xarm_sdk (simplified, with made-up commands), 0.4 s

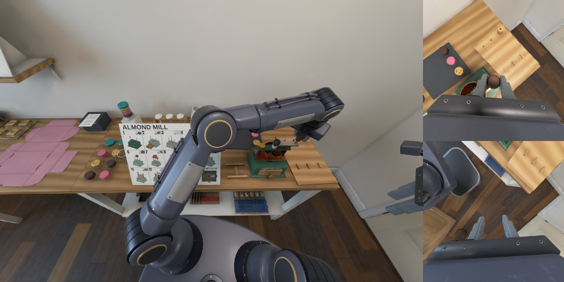R 272 -411 281, 0 0 -100, 87 -50 0, 40. L 516 -244 228, 37 -21 -90, -50 -86 -1, 29. Base. Camera 47 17 658, 63 16 -76, 24 -97 0
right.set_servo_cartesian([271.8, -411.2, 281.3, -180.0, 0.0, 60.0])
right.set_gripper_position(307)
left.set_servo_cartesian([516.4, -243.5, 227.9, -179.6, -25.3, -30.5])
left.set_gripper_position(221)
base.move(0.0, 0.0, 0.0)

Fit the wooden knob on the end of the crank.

right.set_servo_cartesian([271.8, -411.3, 281.4, -180.0, 0.0, 60.0])
left.set_servo_cartesian([517.5, -244.0, 223.4, -179.6, -25.3, -30.5])
left.set_gripper_position(0)
base.move(0.0, -0.1, 0.0)
